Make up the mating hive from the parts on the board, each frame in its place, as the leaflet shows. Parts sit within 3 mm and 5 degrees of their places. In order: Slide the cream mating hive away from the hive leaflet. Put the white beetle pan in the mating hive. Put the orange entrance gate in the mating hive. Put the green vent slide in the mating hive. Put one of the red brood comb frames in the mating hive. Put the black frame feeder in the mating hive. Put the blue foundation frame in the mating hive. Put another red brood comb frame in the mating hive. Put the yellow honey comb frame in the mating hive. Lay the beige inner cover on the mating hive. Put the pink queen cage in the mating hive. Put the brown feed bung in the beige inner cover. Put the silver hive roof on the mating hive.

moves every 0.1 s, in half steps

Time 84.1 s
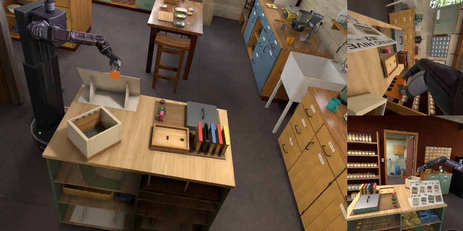C541 R449746615511574433599500516005t513526604i513550605m506538553r492535547l482535542e359701621

B497470517
B498478512
B498485508
B499492504
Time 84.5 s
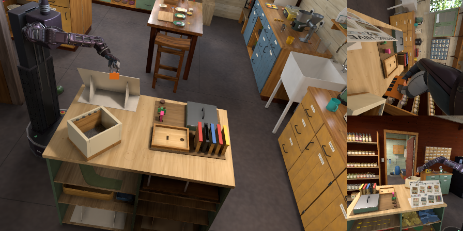C541 R449746612514574434598500520005t513526604i513550605m506538553r492535547l482535542e358701614

hold
hold
hold
hold
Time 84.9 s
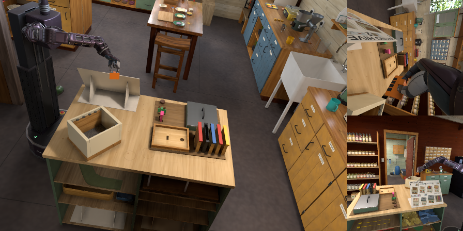C541 R449746612514573434598500520005t513526604i513550605m506538553r492535547l482535542e358701614

R496496501
R490480500500498500500
R480470498500494500500
R455496487500486500500
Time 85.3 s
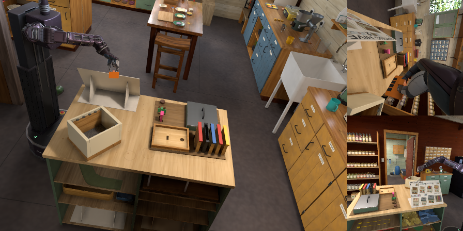C541 R447743611515574434598500522005t513526604i513550605m506538553r492535547l482535542e356700612

R432536477500480500500
R418566470503476500500
R417576468503474500500
R425580465503474500500e413546446
